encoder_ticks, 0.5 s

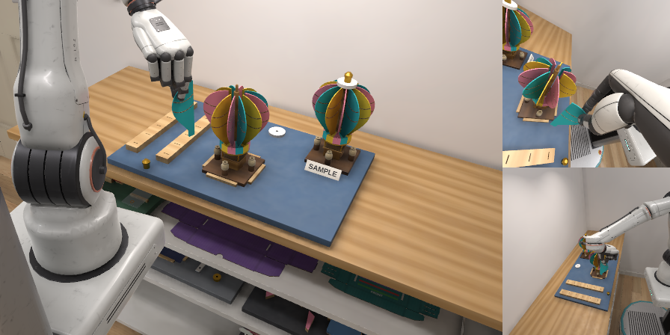R joints -16 14 104 -65 115 107, 491 1 1108, -1 -7 -100, -54 -84 6, 0, tips 21 57 176, 23 76 178, 9 64 89, -14 61 79, -31 60 72. Torso joints 589. Base. Camera -405 -441 1613, 78 21 -59, 30 -95 5
1864,2204,3227,1310,3358,3264,0,21,57,176,23,76,178,9,64,89,-14,61,79,-31,60,72,589,0,0,2048

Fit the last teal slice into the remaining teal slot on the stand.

1958,2263,3133,1315,3538,3317,0,22,66,173,24,67,175,9,64,89,-14,62,79,-31,60,72,589,0,0,2048
